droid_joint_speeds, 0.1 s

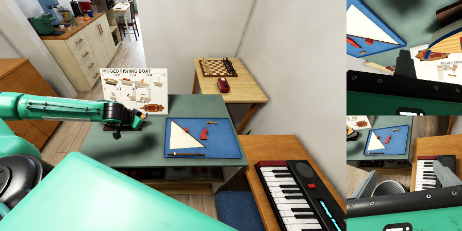R joints -13 63 59 127 -69 94 -3, 382 -437 436, 52 55 -66, 60 -78 -18, 110. L joints 90 83 -119 133 40 -42 -129, 473 338 143, 56 -20 -81, 34 94 0, 0. Torso joints 715. Base. Head 23 48. Camera 125 31 685, 62 26 -74, 39 -92 0

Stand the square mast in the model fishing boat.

[0.00, 0.00, 0.00, 0.00, 0.00, 0.00, 0.00, 0.00, -0.10, -0.48, 0.03, 0.00, 0.03, 0.12, -0.26, 1.00, 0.000, 0.000, 0.000, 0.00, 0.00, 0.00]
